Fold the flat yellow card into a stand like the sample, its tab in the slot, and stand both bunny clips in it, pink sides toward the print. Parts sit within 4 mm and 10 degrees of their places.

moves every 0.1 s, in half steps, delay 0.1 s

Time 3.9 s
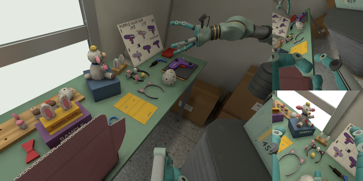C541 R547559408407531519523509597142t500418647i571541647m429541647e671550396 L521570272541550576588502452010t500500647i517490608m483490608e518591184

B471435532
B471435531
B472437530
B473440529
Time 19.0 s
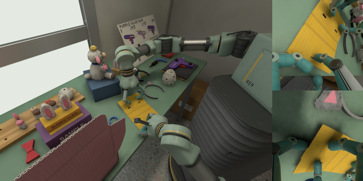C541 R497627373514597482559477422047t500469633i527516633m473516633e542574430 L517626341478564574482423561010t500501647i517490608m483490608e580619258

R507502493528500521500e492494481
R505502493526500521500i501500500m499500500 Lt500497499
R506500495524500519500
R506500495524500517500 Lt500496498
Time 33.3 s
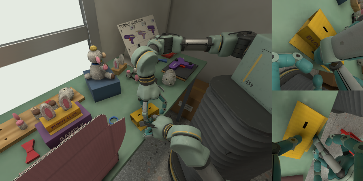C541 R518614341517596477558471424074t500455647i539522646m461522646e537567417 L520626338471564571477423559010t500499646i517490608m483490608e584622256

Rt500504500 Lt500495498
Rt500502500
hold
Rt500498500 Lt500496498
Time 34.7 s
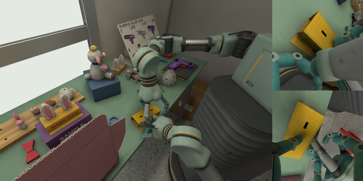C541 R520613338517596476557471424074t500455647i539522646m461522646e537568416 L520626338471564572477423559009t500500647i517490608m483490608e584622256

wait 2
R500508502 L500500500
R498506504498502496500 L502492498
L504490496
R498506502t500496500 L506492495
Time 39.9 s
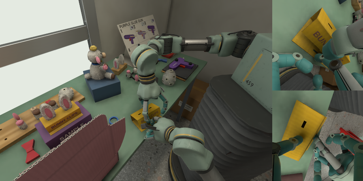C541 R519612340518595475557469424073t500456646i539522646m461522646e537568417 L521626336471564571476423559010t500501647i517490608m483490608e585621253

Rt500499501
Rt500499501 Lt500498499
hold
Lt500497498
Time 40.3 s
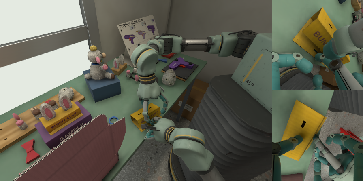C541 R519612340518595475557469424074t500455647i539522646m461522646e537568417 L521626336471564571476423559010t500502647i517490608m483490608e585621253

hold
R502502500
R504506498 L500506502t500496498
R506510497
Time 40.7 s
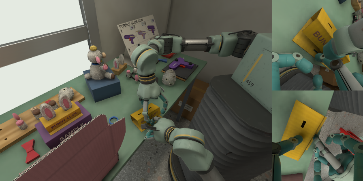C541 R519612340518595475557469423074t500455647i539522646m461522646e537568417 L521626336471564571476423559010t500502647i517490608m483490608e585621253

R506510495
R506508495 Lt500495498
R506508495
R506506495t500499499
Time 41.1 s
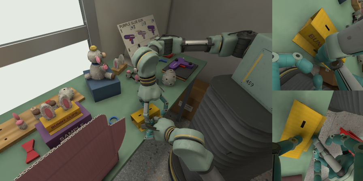C541 R520613339518595476557470423074t500455647i539522646m461522646e537569417 L521626336471564572477423559010t500501647i517490608m483490608e585621253

R509506491 Lt500495498
R511506489
R513504487 Lt500495498
R511504487t500501501
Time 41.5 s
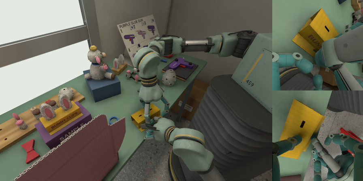C541 R520614338517595476557470423074t500454646i539522646m461522646e537569416 L521626336471564572477423559010t500501647i517490608m483490608e585621253

hold
hold
Lt500494497
Rt500498501
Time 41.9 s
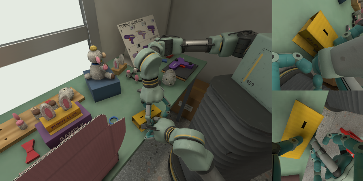C541 R521613337518596476557470423073t500457646i539522646m461522646e537569415 L521626336471564572477423559010t500501647i517490608m483490608e585621253

hold
Rt500497501
R502504500t500496501 Lt500494496
R502500500t500496501
R502496500t500495502
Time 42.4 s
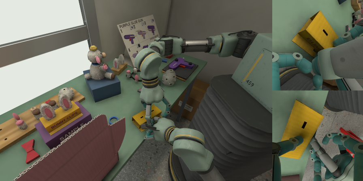C541 R522613337518595476557470423072t500457646i539522646m461522646e537569415 L521626336471564572477423559010t500501647i517490608m483490608e585621253

R502494498
R502494498
hold
R502496500
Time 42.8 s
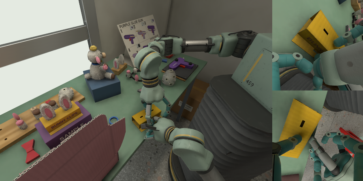C541 R522613336518595476557470423075t500453648i539522646m461522646e537569415 L521626336471563572477423559010t500501647i517490608m483490608e585621253

R502496500 Lt500493497
R502494500t500500499
Rt500501499
Rt500502499 Lt500493496
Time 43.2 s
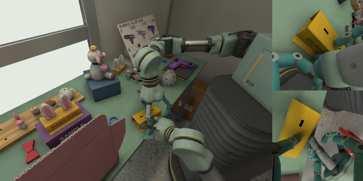C541 R522612336518595476557469423076t500452648i539522646m461522646e537569415 L521626336471563572477423559010t500500647i517490608m483490608e585621253

Rt500502499
hold
Rt500502499
Rt500501500
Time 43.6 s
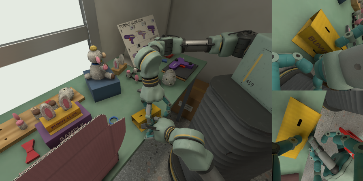C541 R522612336518595475557469424074t500454646i539522646m461522646e537569415 L521626336471563572477423559009t500500647i517490608m483490608e585621253

Rt500501500
hold
L502508500502500500500e509514509
R502500500 L504510498510500503500e525526509
R502502498 L504510498515500504500
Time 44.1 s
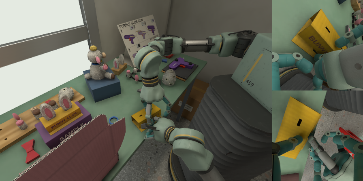C541 R522612336518595475557469424074t500455646i539522646m461522646e537569415 L521626336471563572477422559009t500500647i517490608m483490608e586622254

R504502498 L504510498513500505500
R504504498
R504506498
R504506498t500500501
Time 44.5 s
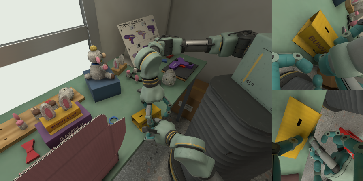C541 R522613336518595475557469424073t500456646i539522646m461522646e537569415 L521627336469557576479418553010t500500647i517490608m483490608e590626255

R504508498
Lt500493495
R504506498
R506506495
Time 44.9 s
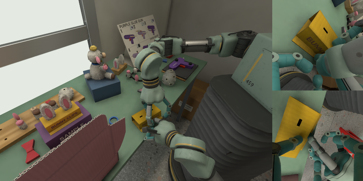C541 R522613336518595476557470423073t500456647i539522646m461522646e537569414 L521627336469556577480417553010t500500647i517490608m483490608e590626255

Rt500499500
R506506495
Lt500492496
hold
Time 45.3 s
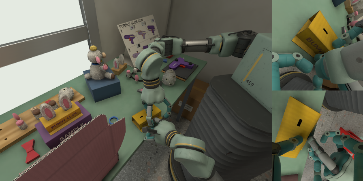C541 R522613335518595476557470423073t500456646i539522646m461522646e537569414 L521627336469556577480417553010t500501646i517491608m483490608e590626255

R504506498t500498501
hold
hold
hold
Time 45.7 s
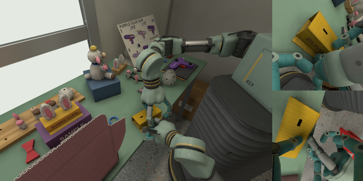C541 R523613335517595476557470423073t500456646i539522646m461522646e537569414 L521627336469556577480417553010t500500647i517491608m483490608e590626255

R502504498t500497501 L502500500
L502494500
R502504498498502498500 L502492500
L500492502
Lt500496498
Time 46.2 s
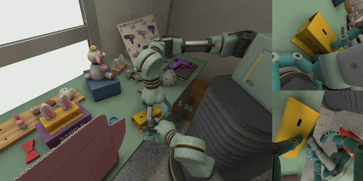C541 R523613335518595476556470423073t500456647i539522646m461522646e537569413 L521626336470557576479418553011t500497645i517491608m483490608e589625255

L498496504
L498498504500502500500t500499500
Lt500500501
R502506500 Lt500501501
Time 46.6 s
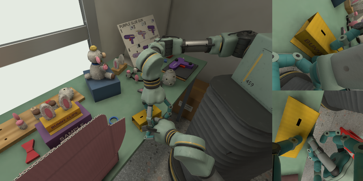C541 R523613335517595476556470423074t500455647i539522646m461522646e537569414 L521625336470557576479418553014t500494643i517491608m483490608e589625255

R502508500
hold
Lt500503502
hold
Lt500504502
Lt500504502
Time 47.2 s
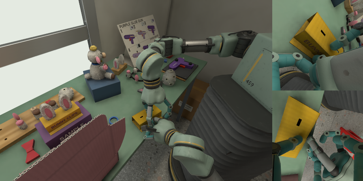C541 R523613335517596476556470422073t500456647i539522646m461522646e537569414 L521626336470557577479418553012t500497646i517491608m483490608e588625255

Rt500497500 Lt500504502
Lt500505502
R504504500498498498500 L500496502t500505502
L498496504t500505502
R504502500 Lt500505502
Rt500498501
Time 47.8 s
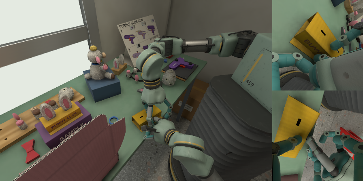C541 R523613335517596476556470423074t500454646i539522646m461522646e537569414 L521626336470557577479418553011t500498646i517491608m483490608e588625255

R502500500 L498498504t500506503
hold
Rt500501500
R504502500 Lt500503502
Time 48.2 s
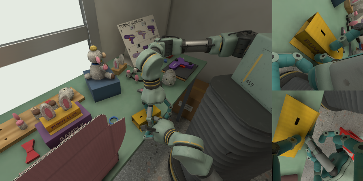C541 R523613335518595476556470423076t500452647i539522646m461522646e537569413 L520626337470557577479418553010t500501647i517491608m483490608e588625255

R504506500t500502500 L502496500
L504496500
Rt500502500
hold
Rt500501501 Lt500501501
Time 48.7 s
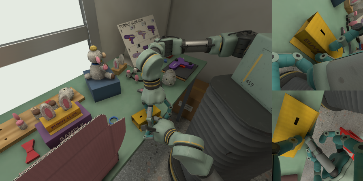C541 R523613334517595476556470423074t500455646i539522646m461522646e537570414 L521625337470557577479418553011t500502648i517491608m483490608e588625255

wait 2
Lt500500499
Rt500498500
L500500502t500499499
R502504502t500497500
Lt500499500
Lt500499500
Rt500496501
hold
Rt500495501
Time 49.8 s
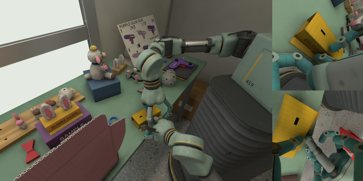C541 R523614334518595476557470423072t500457646i539522646m461522646e537570414 L521626337470557577479418553010t500500647i517491608m483490608e588625255

L502498500
R504504500 L504498498502498500500
Rt500494500 L506500497504498502500
R504504498 L506502497
R506504497 L504504498
R506504497t500495501 L502508500500500500500
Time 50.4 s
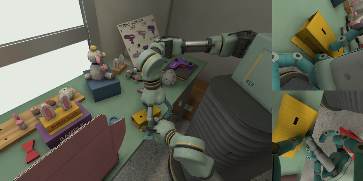C541 R523614334518595476557470423073t500456646i539522646m461522646e537570413 L521626336469556577479417552009t500500647i517491608m483490608e590626255

R508504495 L502508500
R508504495
R508506495 L502506500
Rt500498501
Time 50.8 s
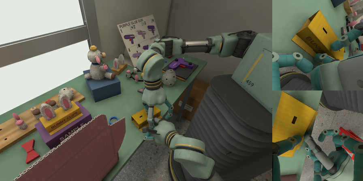C541 R523613333517596476556470423075t500453646i539522646m461522646e536570413 L521627336469555577480417552010t500501647i517491608m483490608e590626255

Rt500499501 Lt500498499
Rt500500501
Rt500501501
Li500499500
R504506500t500502500 Lt500497498
R502504502 L500502502i500498501
R500500504t500503500
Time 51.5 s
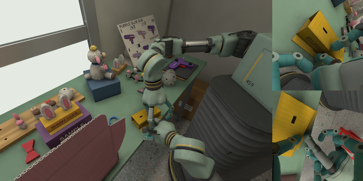C541 R523613333517596476557471423075t500453647i539522646m461522646e536569412 L521627336469555577480417552010t500501647i517491608m483490608e590626255

R499488506 Lt500496498
R499478506
R499476506
hold
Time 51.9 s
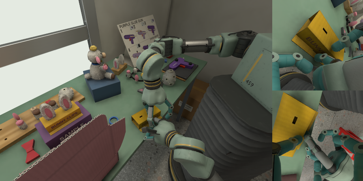C541 R523612334518595476556470423074t500455647i539522646m461522646e536569413 L521627336469555577480417552010t500501647i516491608m483490608e590626255

hold
hold
hold
R485466526506504503500t500505494i495497494m505497494 L502494500
R468432552515510508500 L504484496t500496499
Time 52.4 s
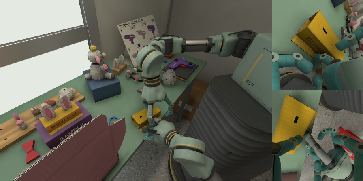C541 R523611334518595475556469423073t500456647i539522646m461522646e536568413 L521627336469555577480417552010t500500647i516490608m483490608e590626255

R458404571517518508500t500505494i495497494m505497494 L512468479498500498500
R460394577515526506500t500505494i496498494m504498494 L518454460
R463392581512532503500t500505494i496498494m504498494 L511444436t500502501i500501500
R461394583512536503500i496498494m504498494 L501444421498500500500t500503501e496462448
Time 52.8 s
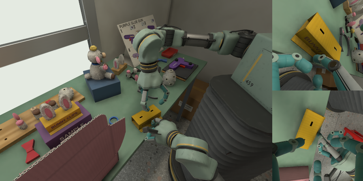C541 R517598344513597482550478417059t500462640i532519639m468519639e537556418 L522623333469556577479417552012t500497646i517489609m483490608e589624252

R458402589512538503500 L488450409e498460448
R454410594512540503500t500501498 L482458409
R451418600511544505500t500502498 L485472433
R449426604511548505500t500502501i496498498m504498498
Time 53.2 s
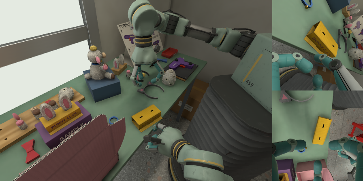C541 R509582359508599486532484406051t500466635i528517633m472516634e540543425 L521615319469557576479418553010t500499647i517490609m483490608e590618243

R448434610511550505500t500499502i500499500m500499500
R446444615511550505500t500501500i499499500m501499500 L502496498
R443456617511552507500t500500498i502501501m498501501
R443468619511554509500t500501498
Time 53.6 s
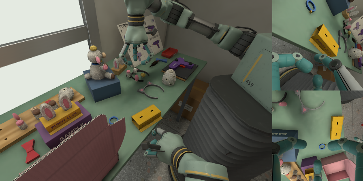C541 R500571377502600490505490401048t500466636i527515633m473515633e544533432 L520613315470557576479418553010t500500647i517490609m483490608e590616240

R441482621511554509500m499501500
R441494623509556511500
R441508621507554511500
R443522621507554511500
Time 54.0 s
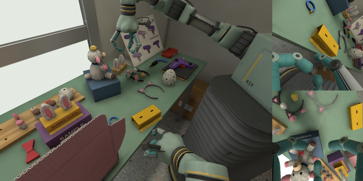C541 R489567397495600496474495404049t500467634i528516633m472516633e548530437 L520613315469557576479418553010t500500647i517490609m483490608e590616240

R443536617505552511500
R444546615506552513500
R448558608504550514500
R451568604504548514500 L502498500
